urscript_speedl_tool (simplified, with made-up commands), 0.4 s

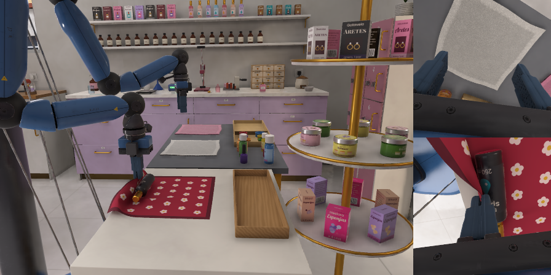R -224 349 900, 0 100 0, 100 0 -7, 2. L -116 211 1360, 0 100 0, -20 0 98, 94. Base. Camera 407, 0 25 97, 100 2 0

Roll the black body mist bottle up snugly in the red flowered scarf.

right: speedl(in_tool([0.000, 0.133, -0.002, 0.00, 0.00, 0.00]), a=5)
right: rq_move(255)
left: speedl(in_tool([0.000, 0.000, 0.000, 0.00, 0.00, 0.00]), a=5)
left: rq_move(0)
set_base([0.000, 0.000, 0.000])
